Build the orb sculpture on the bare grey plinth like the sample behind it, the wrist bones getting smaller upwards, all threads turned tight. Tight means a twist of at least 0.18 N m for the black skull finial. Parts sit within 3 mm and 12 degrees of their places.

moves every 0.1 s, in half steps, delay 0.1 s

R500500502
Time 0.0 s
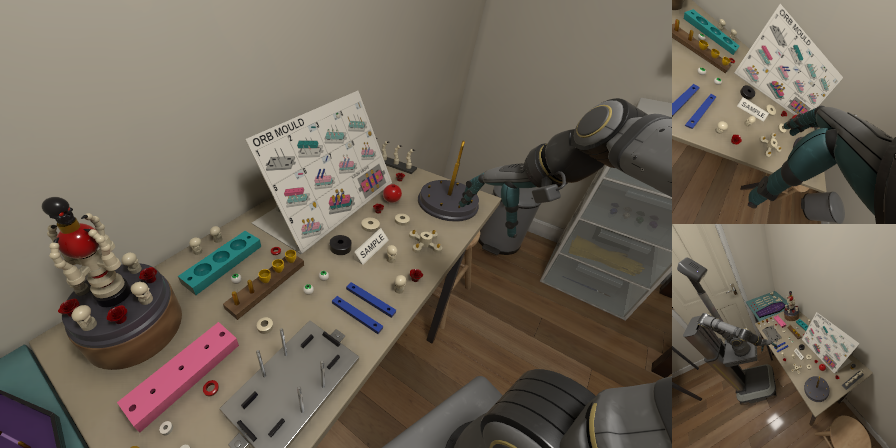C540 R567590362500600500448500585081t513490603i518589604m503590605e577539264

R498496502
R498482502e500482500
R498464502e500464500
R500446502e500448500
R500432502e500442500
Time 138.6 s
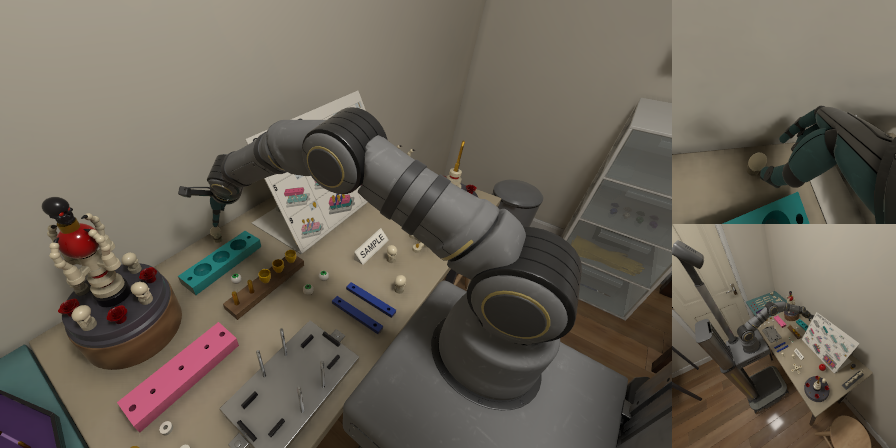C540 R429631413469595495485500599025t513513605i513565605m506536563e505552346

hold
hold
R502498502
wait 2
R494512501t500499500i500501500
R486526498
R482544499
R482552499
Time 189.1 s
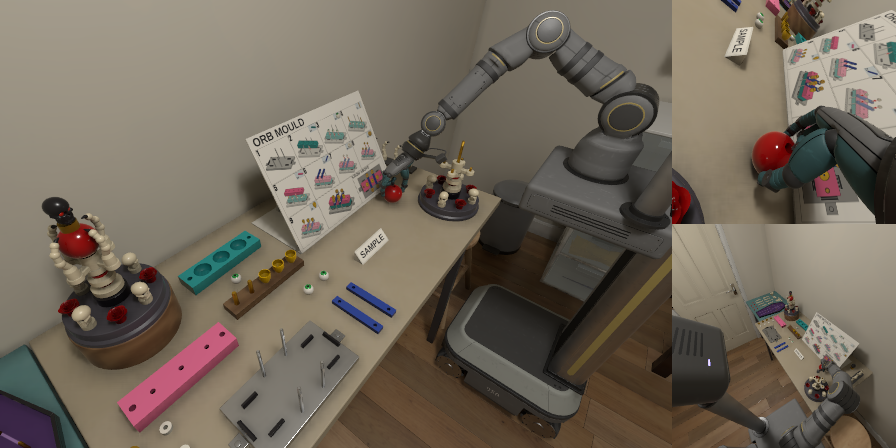C540 R544642457500600500406500466033t513508605i513570605m506537560e626543475

R502480502t500515498i501487498m500500497
R502456502
R508420501i501486498m500500497
R514388500500498500500t500513499
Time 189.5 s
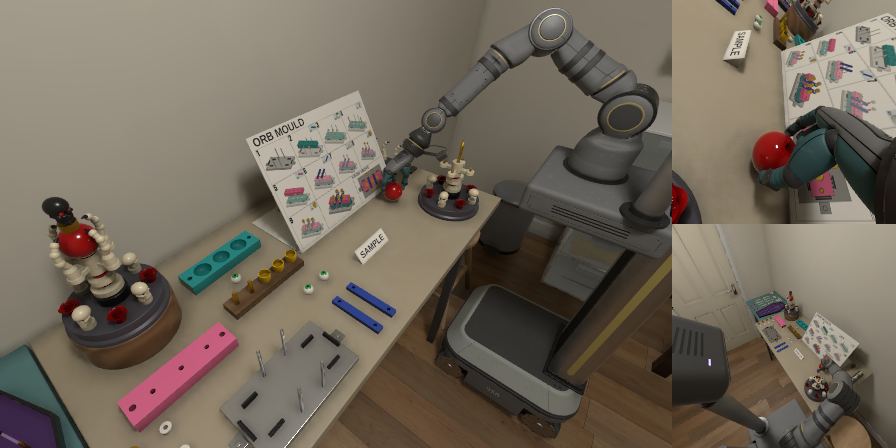C540 R544639457500600500406500466032t513509605i513570605m506537557e627542475

R524362500500496500500m500500498
R530346499500494500500
R538340498500492498500m500500498
R548340497500490498500
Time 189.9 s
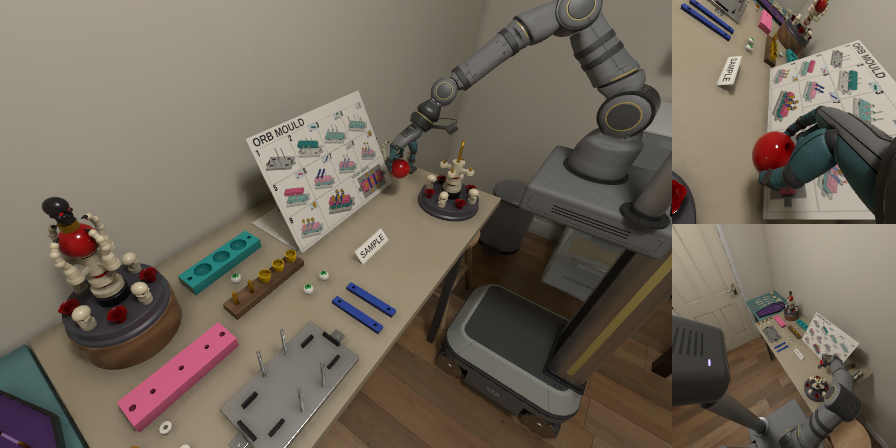C540 R548618457499600500407499464032t513509605i513570605m506537555e636530472

R564346496500484498500
R585356497500480500500m500501499
R611384495500470500500
R632418492500464498500
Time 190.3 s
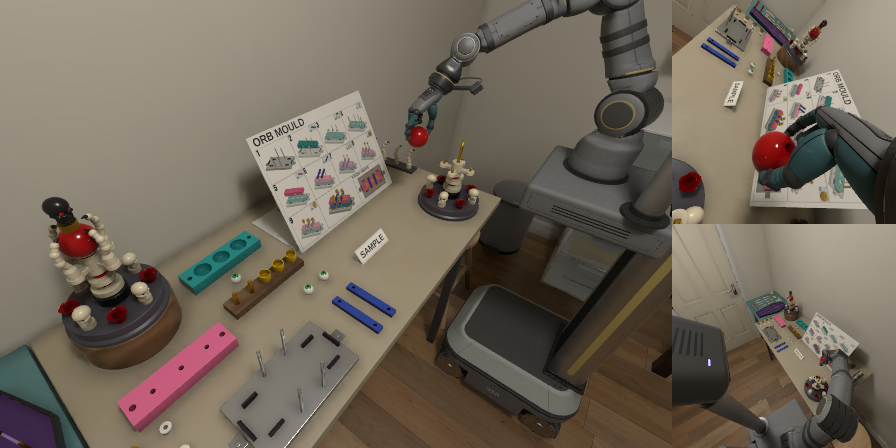C540 R558594456499600500410500457032t513509605i513570605m506537553e650519467

R638460491500462498500
R628492490500466498500e549472359
R602510492498474498500
R574512495498482500500
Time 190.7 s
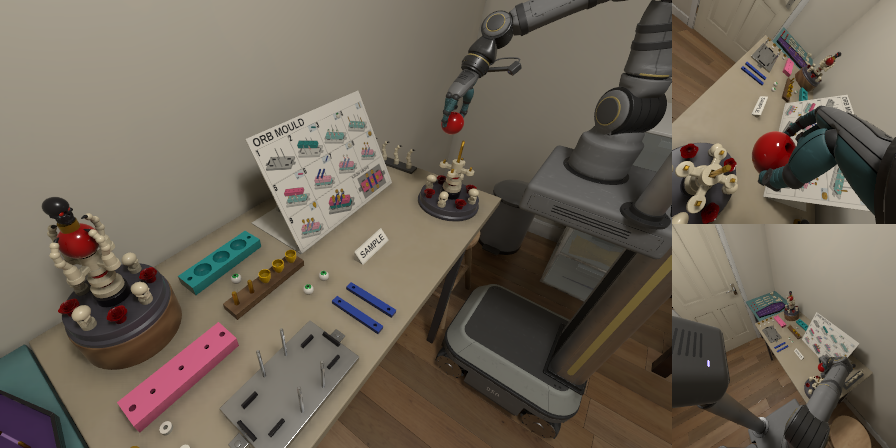C540 R578587455500600501419501441033t513509605i513570605m506538553e665511450

R546506499
hold
hold
R502500502
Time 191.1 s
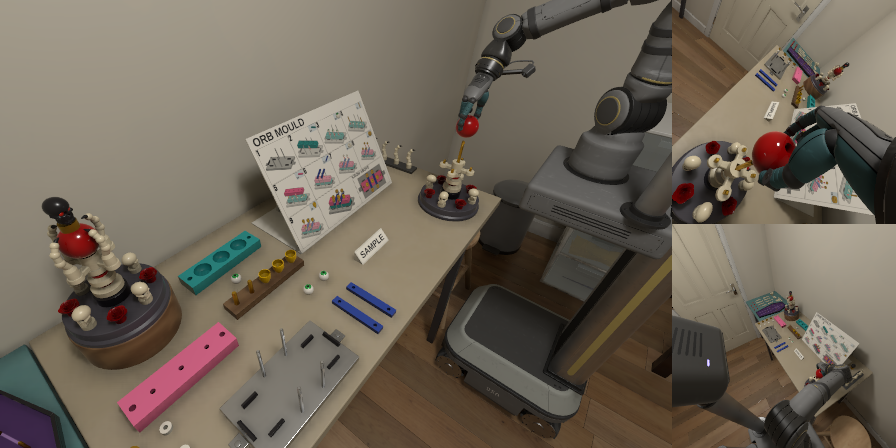C540 R586589454499600500423500436033t513509605i513570605m506538553e666511438

hold
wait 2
R500502502499500496500
R500508502499500494500
R500518502499500494500
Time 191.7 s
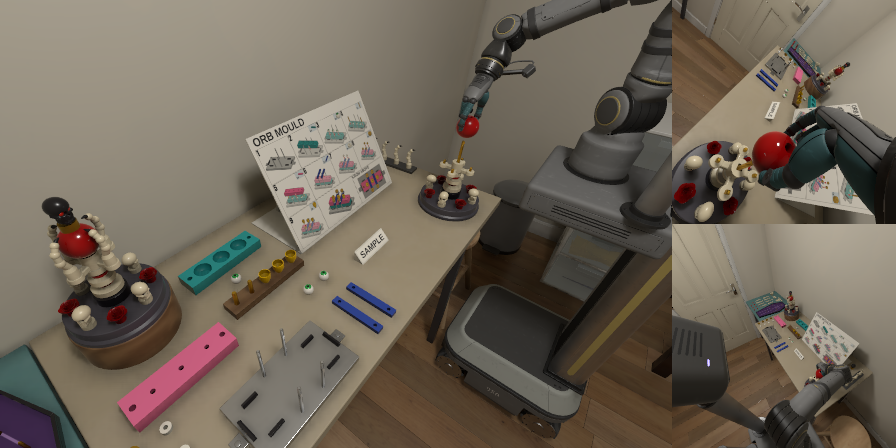C540 R586589454501600500423500436033t513509605i513570605m506538553e666511438

R500530502
R500542500
R500554500
R500564502
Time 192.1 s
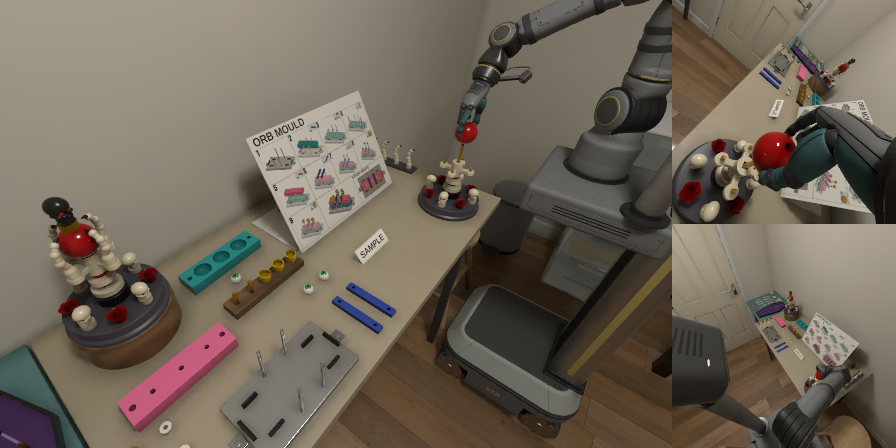C540 R586594454503600500423502436033t513509605i513570605m506538553e666510443

R500568502
R500562502
R500550502
R502532502
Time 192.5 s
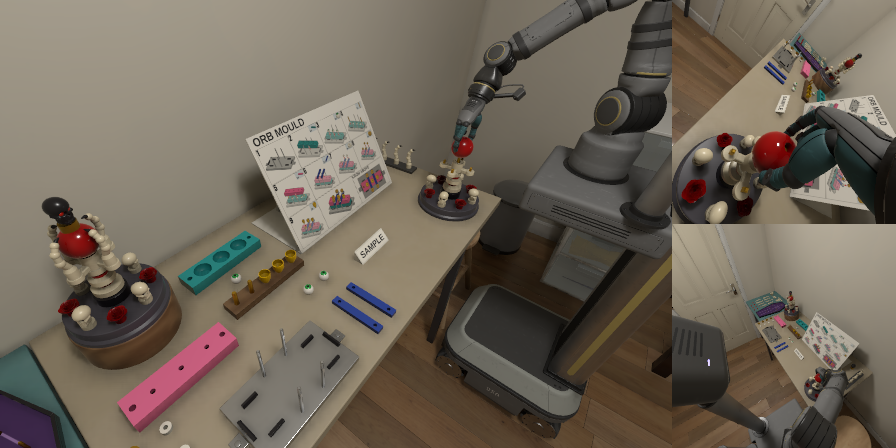C540 R586604454503600500423502436032t513509605i513570605m506538553e664511454

hold
R500506502
hold
hold
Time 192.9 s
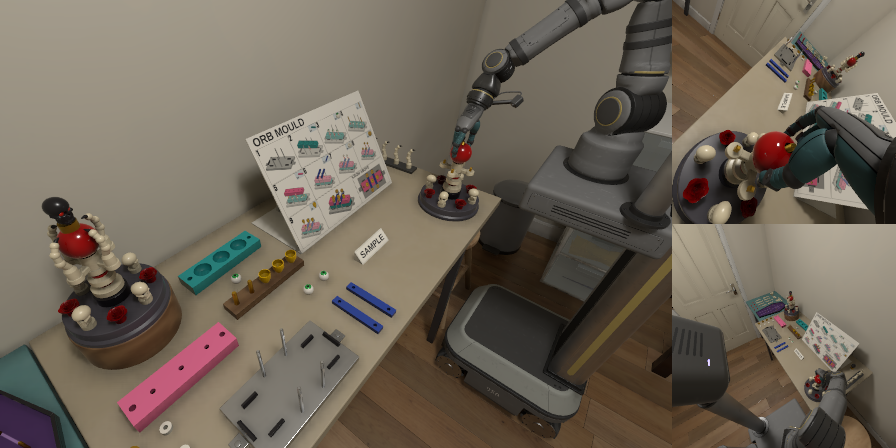C540 R586607454503600500423502436032t512509605i513570605m506538553e664512459

hold
Rt500507500i500493500
Rt500501500i500500501
Rt500499500i500501500
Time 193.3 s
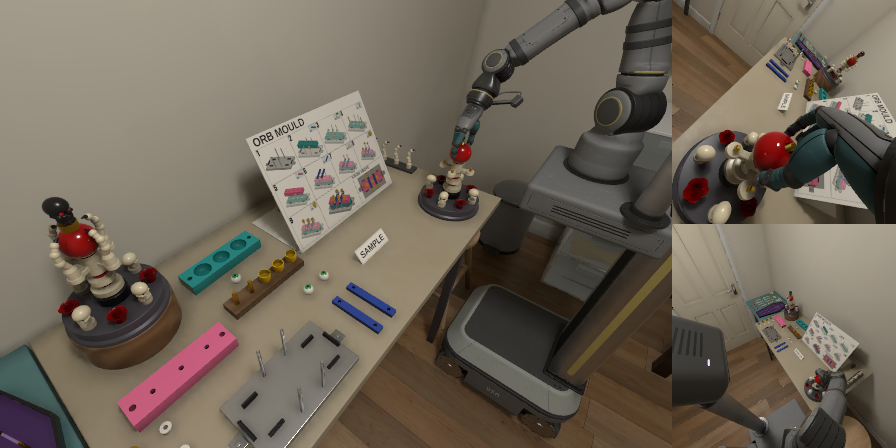C540 R586607454503600500423502436033t512508605i513570605m506538553e663512459

Rt500498500i500501500
Rt500498500i500501500
Rt500497500i500502500
Rt500493500i500507500m500498503
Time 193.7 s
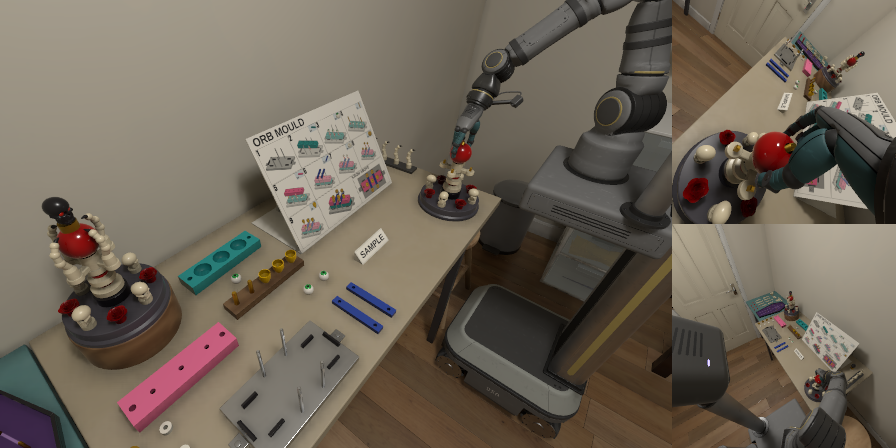C540 R586607454503600500423502436036t512506605i513573605m506538553e663512459

Ri500506500m500499504
Rm500499509
Rm500501508
R502490500m500500507
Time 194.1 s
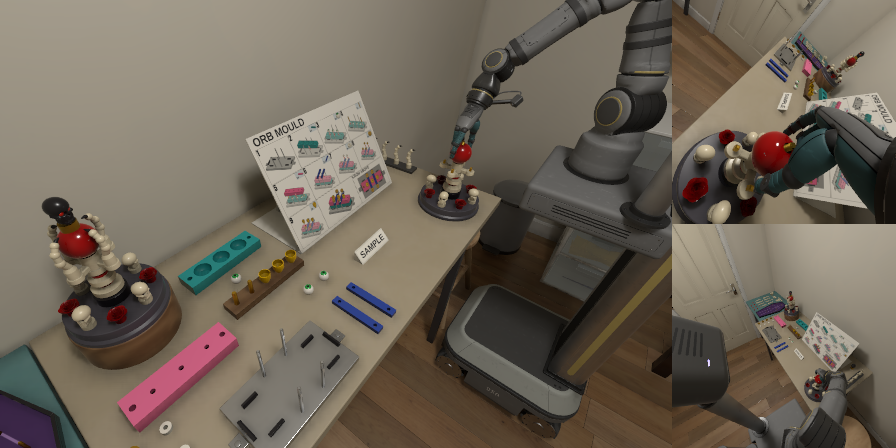C540 R586607454503600500423502436045t512500605i512579606m506536558e663512459

R502468500m499501507
R494454513500498500500m499501506
R480454540500492502500
R461472577500486502500m500500498
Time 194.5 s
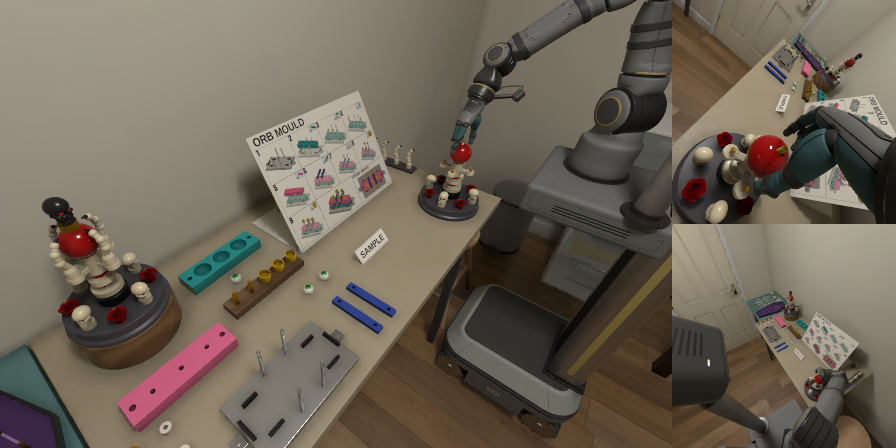C540 R586603455503600500423502436046t512499605i513579606m505537566e664512455

R443496616498482502500m500499496
R432520640500480502500
R428540653500482502500
R428560653500482502500
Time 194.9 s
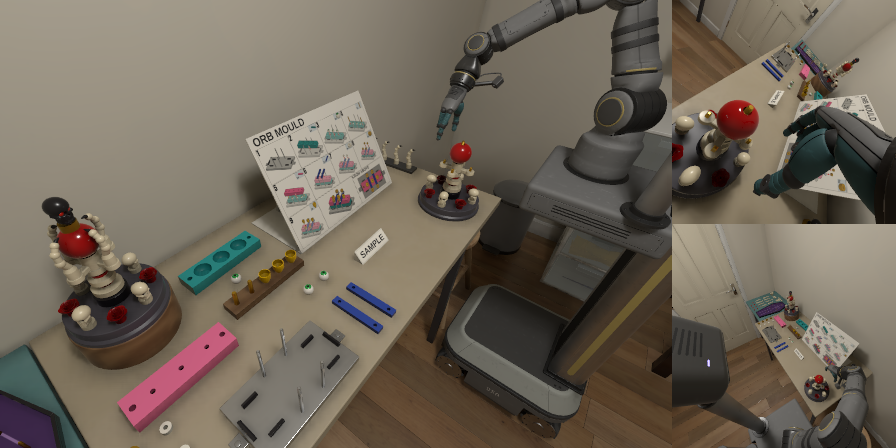C540 R577601471501600499430500429046t512499605i513579606m505537563e660517470

R429574646500484502500
R438586635502484502500
R445592616502488502500
R457586592502490502500
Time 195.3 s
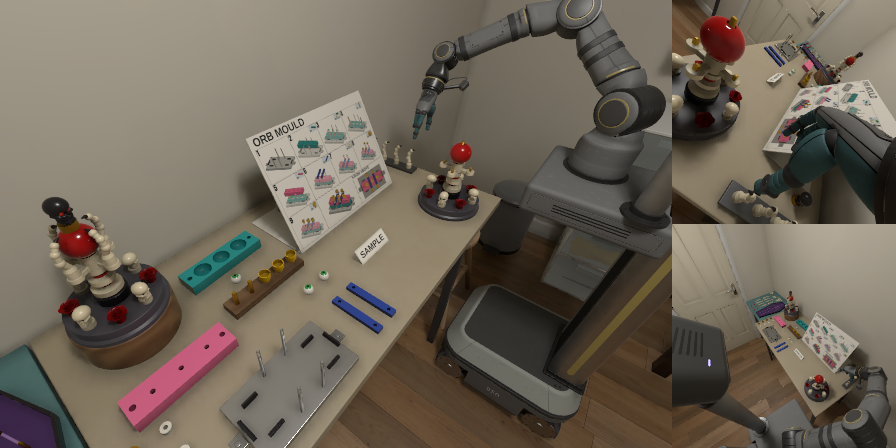C540 R566612494501600499437500422046t512499605i513579606m505536563e649534488

R468570566
R480548542
R490526524
hold
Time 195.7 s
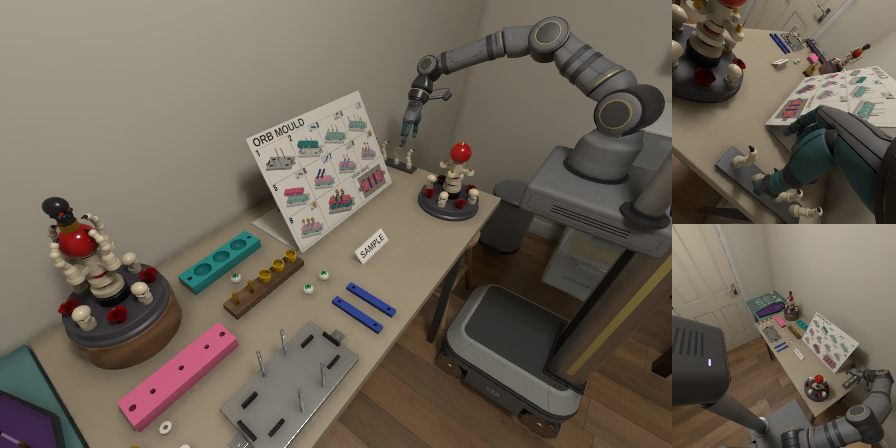C540 R561623504500600500440500420046t512499605i513579606m505536563e640549494

hold
R500498500500500500500
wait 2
R511510492t500502500i500498500
R520522485t500507500i500493500
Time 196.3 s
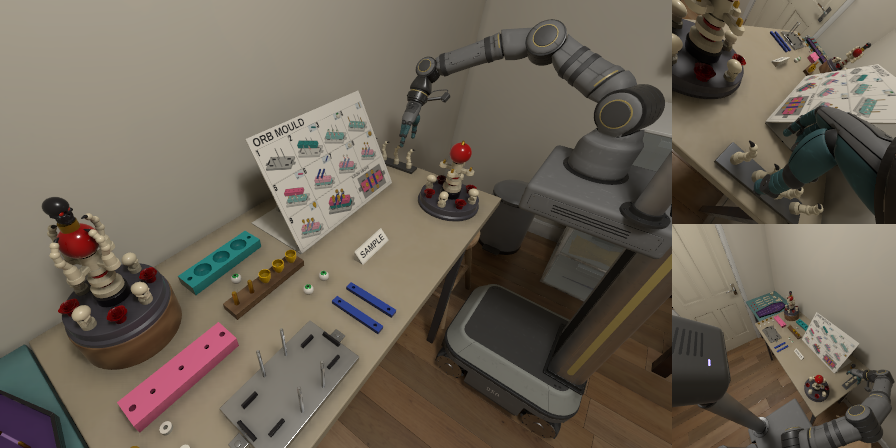C540 R561624505500600500440500420046t512499605i513579606m505536563e639551494

R520542485t500511500i500489500
R513554490t500510500i500489500
R505558495t500509500i500489500
R502554498t500508500i500495500
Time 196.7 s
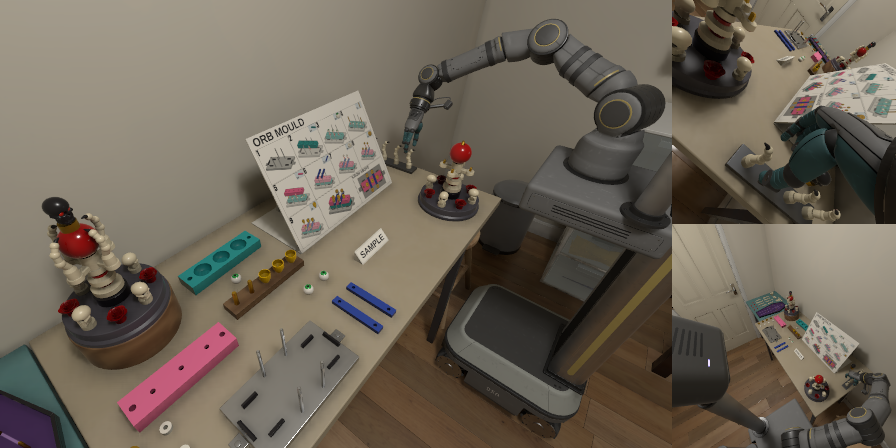C540 R563630503500600500440500420030t512510605i513567606m505536563e641551495

R500536500t500507500i500495500
R500520500t501501499i501495499m501500499
Rt501499500i500497500
Rt500501500i500498500
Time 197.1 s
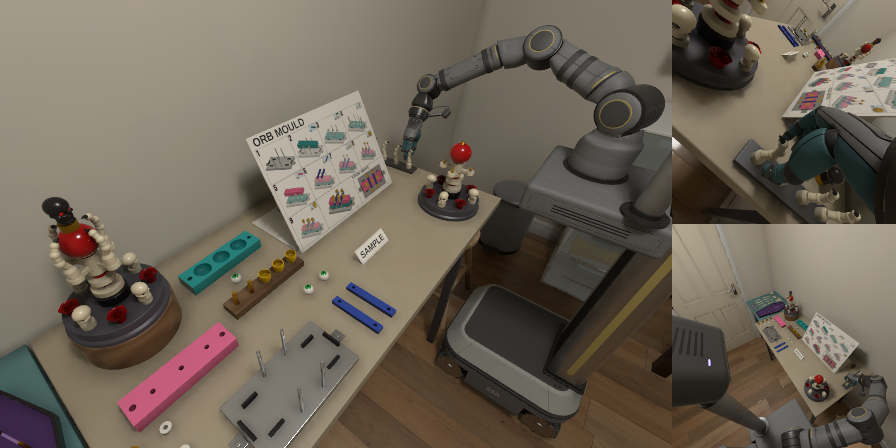C540 R563636503500600500440500420020t513516604i513561605m505536562e640554496

Rt500507499i500495499m500500499
Rt500502500i499500500m499500500
Rt500501500i500501500m500500501
Rt500501500i500499500
Rt500504500i500495500
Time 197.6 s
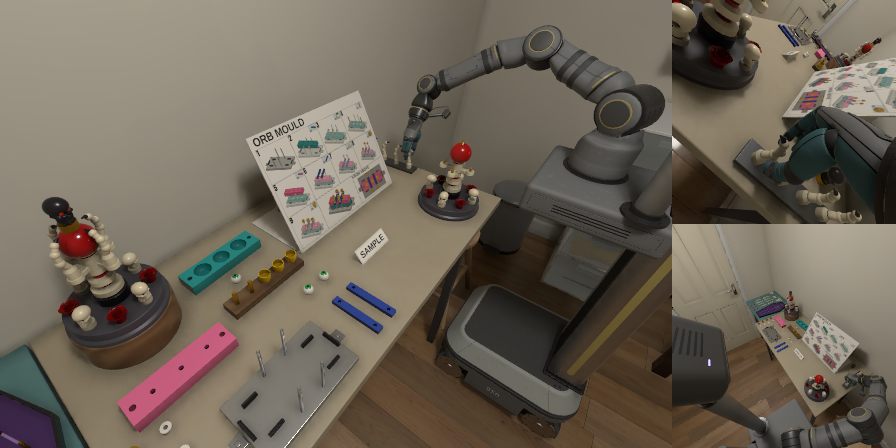C540 R563637503500600500440500420017t513518604i513559605m505536562e640554496

Ri500496500
Rt500504500i500496500
Rt500504500i500495500
Rt500504500
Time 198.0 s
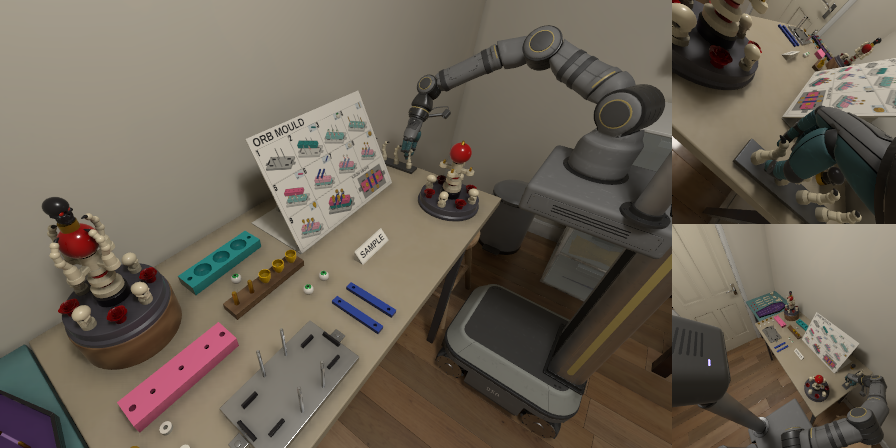C540 R563636503500600500440500420011t513522604i513556605m506536563e640554496

Rt500504500i500495500
Rt500504500i501495500
Rt500504500i501495500
Rt500504500i501495500
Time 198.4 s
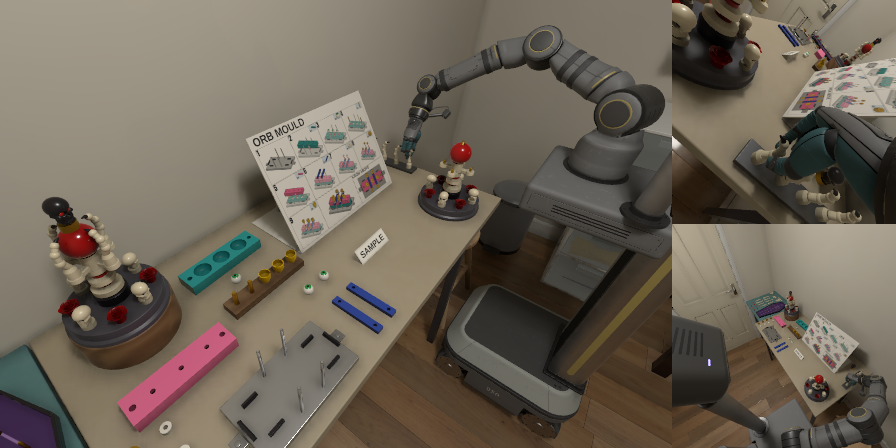C540 R563636503500600500440500420004t513526604i513550605m506536563e640554496

Rt500501500i500499500
Rt500503499i500495498m500500499
Rt500507497i501492496m500500498
Rt501510497i502489496m500500497
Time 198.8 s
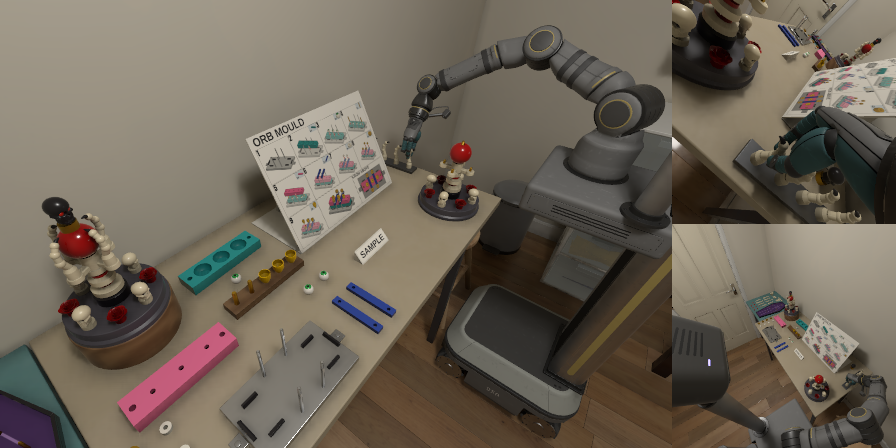C540 R563636503500600500440500420002t513528605i513548606m506536563e640554496

R502496500t501511497i502491497
R500482500m500500497
R502462498m500500497
R505440483t501509497i501490496
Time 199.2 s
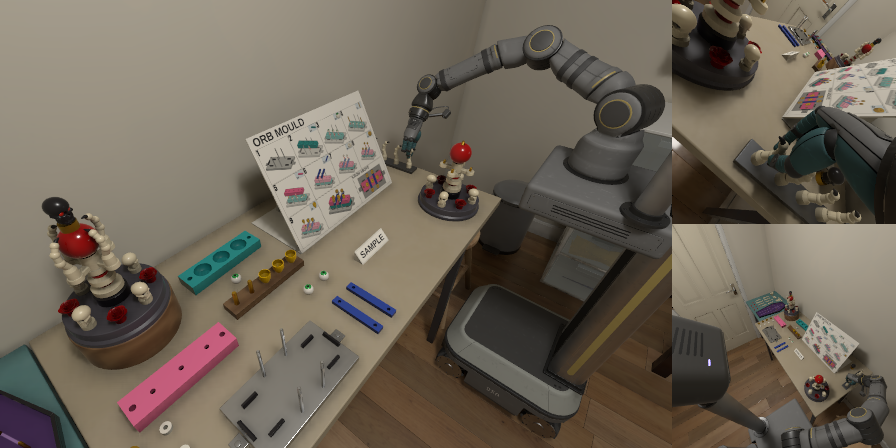C540 R563636503500600500440500420000t513529604i514547605m506536560e640554496

R514422461m500500497
R527412423
R538408389
R546406363500498500500m500500498
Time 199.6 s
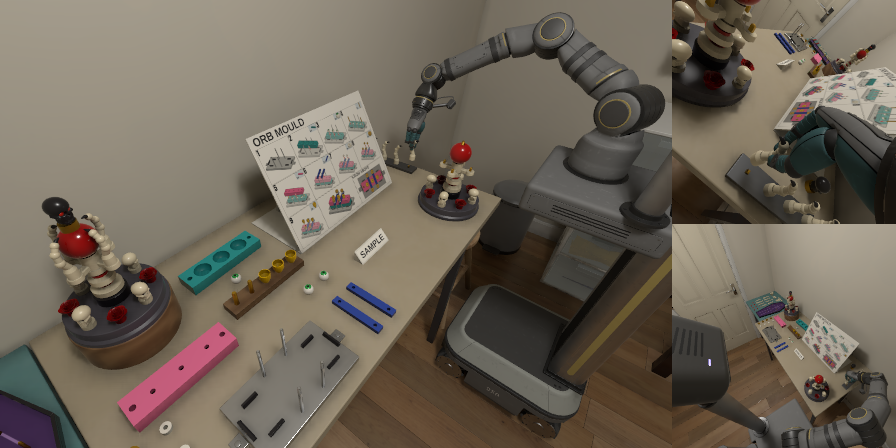C540 R565625498500600500440500420000t513529604i514547605m506536556e643545493

R548406353
R549412355
R544422368m500501498
R536440393498498498500
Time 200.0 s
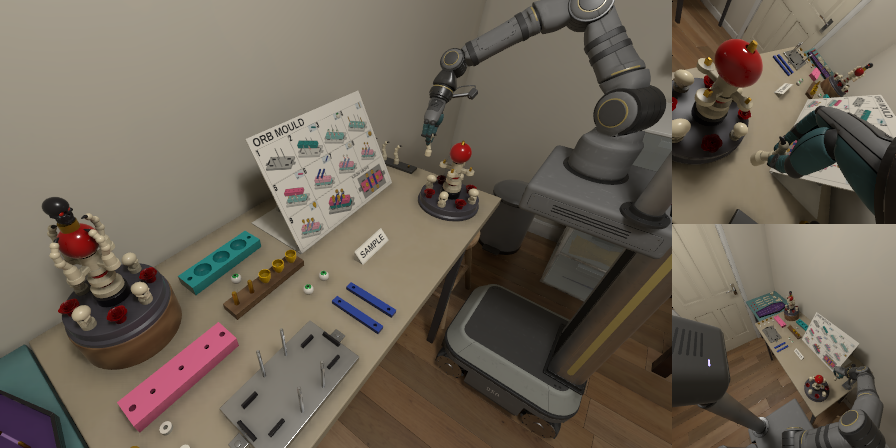C540 R571611476499600501440500420000t513529604i514547605m506536554e652527483

R527456423
R517474453
R509486478
hold
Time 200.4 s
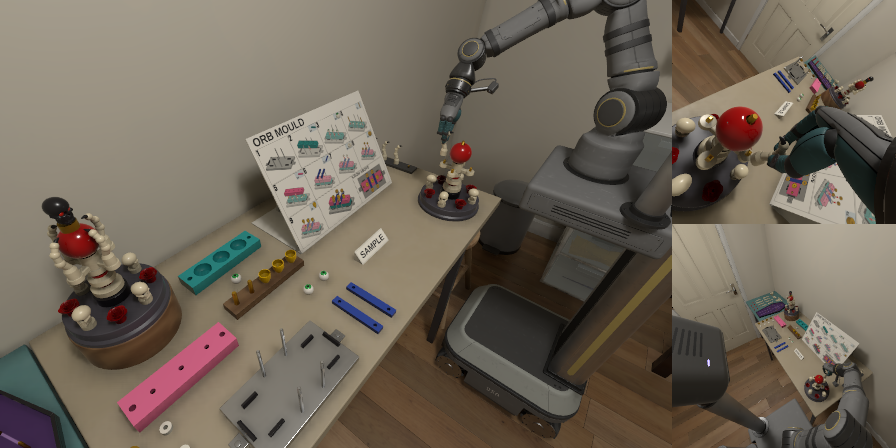C540 R576603462500600500441500420001t513529604i514547605m506538553e658519473

hold
hold
R502504498498506500500
R505510495498510500500
R505518495
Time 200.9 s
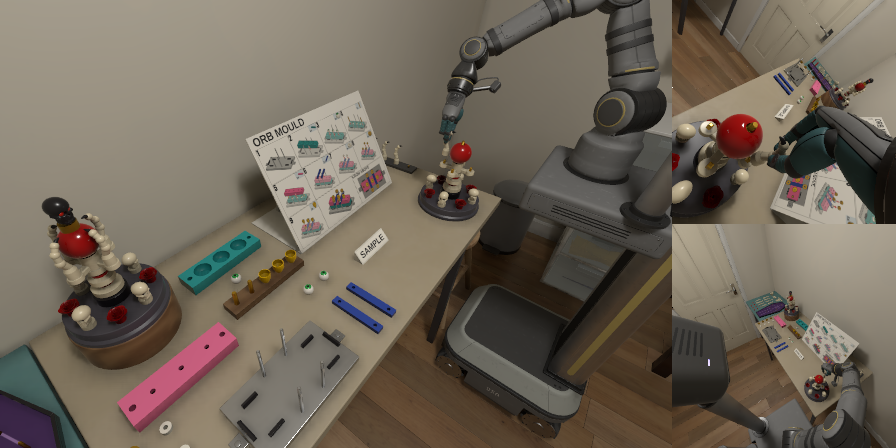C540 R577602461500600500440500420001t513529604i514547605m506538553e658519473

R504522497
R502526500
R500524502
R500516502
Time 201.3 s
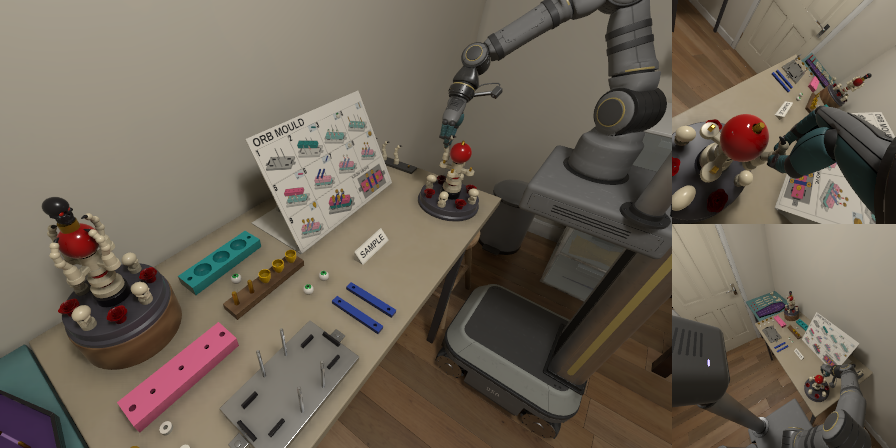C540 R578605460500600499437499422001t513529604i514547605m506538553e658519473

hold
hold
hold
R500500500t502508498i501493498
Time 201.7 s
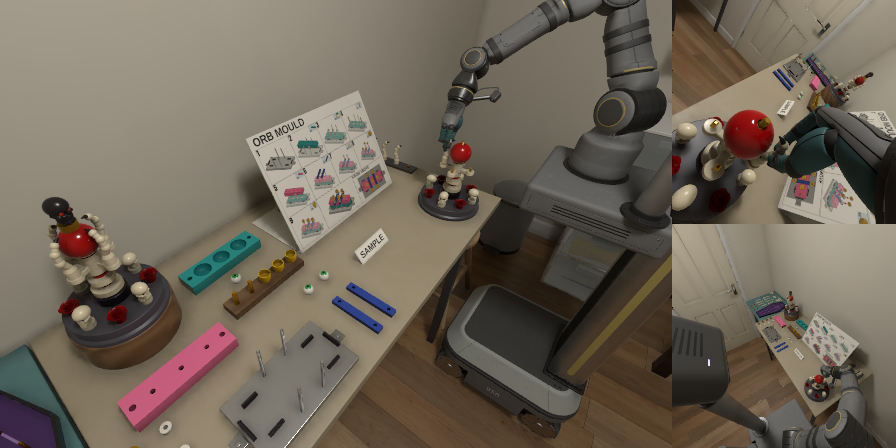C540 R577607460500600499437499422001t513529604i514547605m506538553e658520474

Rt500503499i500498499
Rt500499500i500501500
Rt500498500
Rt500498500i500501500
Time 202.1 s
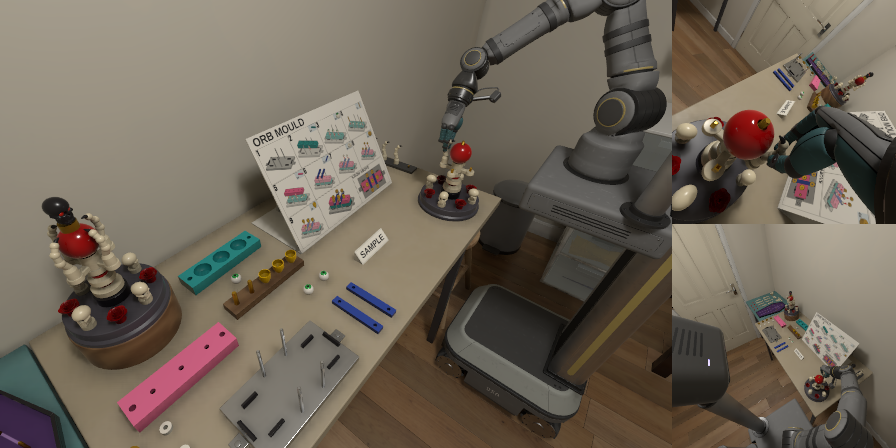C540 R577608460500600499437499422002t513528604i513548605m506538553e658520474

Rt500498500i500502500
Rt500495500i499507500m500500501
Rt500492500i499510500m500500502
Rt500494500m500499506
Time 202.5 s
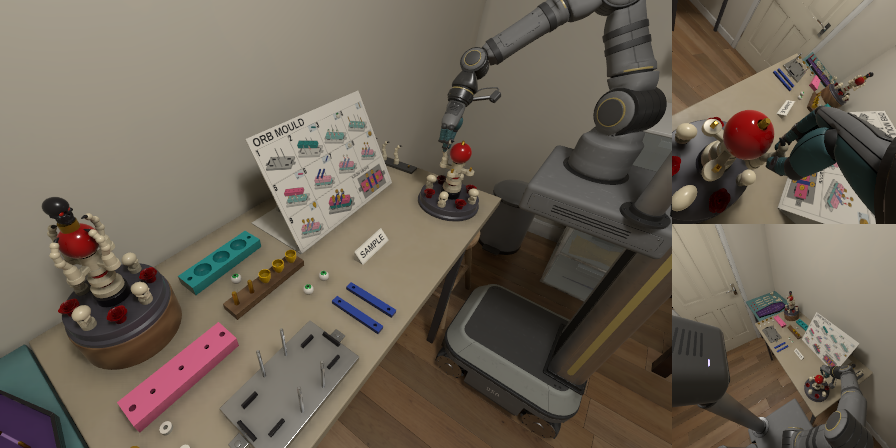C540 R577608460500600499437499422006t513525604i513550605m506538553e658520474

Rm500499504
Ri500502500m499500505
Ri500501500m499500505
R499496504
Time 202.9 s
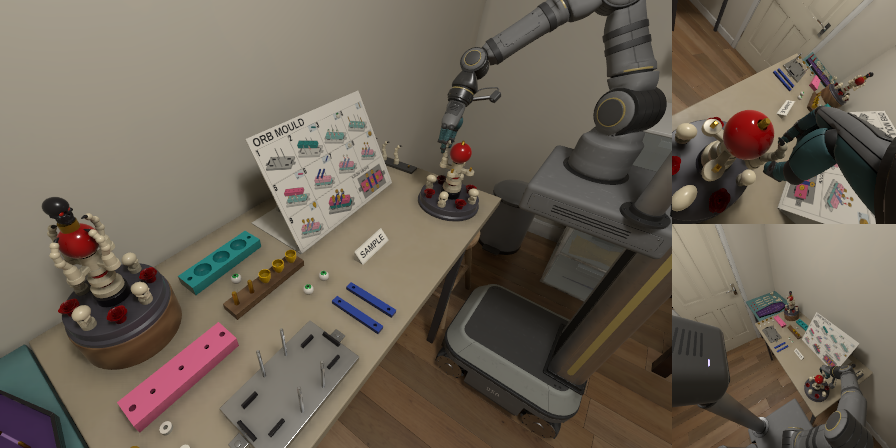C540 R577607460500600499437499422016t513519604i513559605m506537558e658520474

R490482512m500500502
R476470526m500500501
R458482559
R446508593
